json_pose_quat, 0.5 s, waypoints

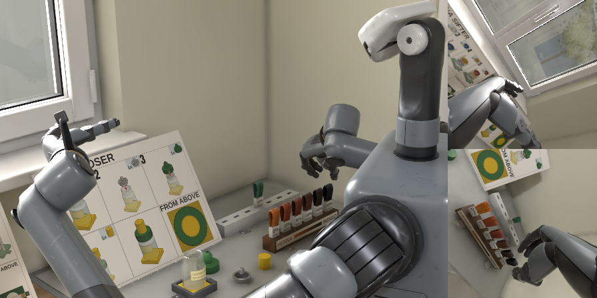R 357 -534 177, -16 -53 -84, 96 -29 0, 31, tips 17 23 123, 26 70 124, 6 71 124, -13 40 66. L 627 45 438, -4 -99 12, -97 7 25, 96, tips 17 13 122, 29 -106 123, 6 -107 125, -18 -107 121. Camera -140 1105 839, 40 -86 -33, -91 -41 -3
{"right": {"position": [0.357, -0.534, 0.177], "rotation": [0.172, 0.770, 0.570, -0.229], "gripper": 0.031, "thumb": [0.017, 0.023, 0.123], "index": [0.026, 0.070, 0.124], "middle": [0.006, 0.071, 0.124], "ring": [-0.013, 0.040, 0.066]}, "left": {"position": [0.627, 0.045, 0.438], "rotation": [0.600, 0.517, -0.417, 0.446], "gripper": 0.096, "thumb": [0.017, 0.013, 0.122], "index": [0.029, -0.106, 0.123], "middle": [0.006, -0.107, 0.125], "ring": [-0.018, -0.107, 0.121]}}

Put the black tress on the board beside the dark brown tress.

{"done": true}
